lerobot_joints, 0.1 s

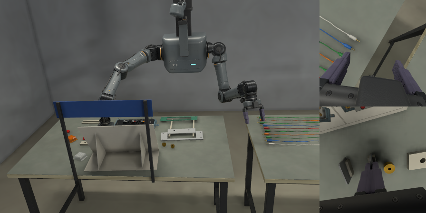R joints 83 37 -118 38 -64 21 -82, 591 -491 38, 0 0 -100, 0 -100 0, 2. L joints 19 6 20 105 -4 -99 3, 553 435 150, 39 15 -91, 34 -94 0, 94. Torso joints 429. Base. Camera 2129 104 958, -90 -14 -40, -12 99 -7
{"right_j1.pos": 83.1, "right_j2.pos": 36.7, "right_j3.pos": -117.9, "right_j4.pos": 38.1, "right_j5.pos": -64.5, "right_j6.pos": 21.1, "right_j7.pos": -82.1, "right_grip.pos": 2, "left_j1.pos": 18.7, "left_j2.pos": 5.9, "left_j3.pos": 20.4, "left_j4.pos": 104.6, "left_j5.pos": -4.2, "left_j6.pos": -99.3, "left_j7.pos": 2.7, "left_grip.pos": 100, "t1.pos": 428.7, "forward.pos": 0.0, "left.pos": 0.0, "turn_left.pos": 0.0}

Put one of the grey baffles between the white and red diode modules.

{"right_j1.pos": 83.9, "right_j2.pos": 37.2, "right_j3.pos": -117.8, "right_j4.pos": 39.0, "right_j5.pos": -65.1, "right_j6.pos": 20.7, "right_j7.pos": -82.1, "right_grip.pos": 0, "left_j1.pos": 18.7, "left_j2.pos": 5.9, "left_j3.pos": 20.4, "left_j4.pos": 104.6, "left_j5.pos": -4.2, "left_j6.pos": -99.3, "left_j7.pos": 2.7, "left_grip.pos": 100, "t1.pos": 428.8, "forward.pos": 0.0, "left.pos": 0.0, "turn_left.pos": 0.0}
